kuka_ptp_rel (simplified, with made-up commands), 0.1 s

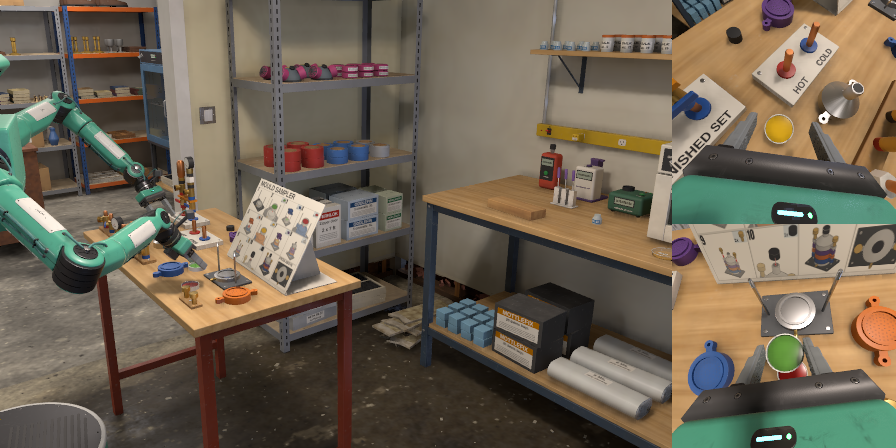R joints 47 47 -66 112 -145 60 43, 620 -178 77, 59 24 -77, 37 -93 0, 55. L joints -66 118 26 100 -30 13 -67, 595 388 74, 45 -46 -77, -72 -69 -1, 77. Torso joints 706. Base. Camera 331 -2049 788, 36 88 -30, 93 -38 0

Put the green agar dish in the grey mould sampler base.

R: PTP_REL {A1 0.01, A2 -0.26, A3 0.37, A4 -1.14, A5 0.07, A6 -0.08, A7 0.67}
R: GRIP(51.9)
L: PTP_REL {A1 0.12, A2 0.00, A3 -0.10, A4 0.08, A5 -0.02, A6 -0.04, A7 0.04}
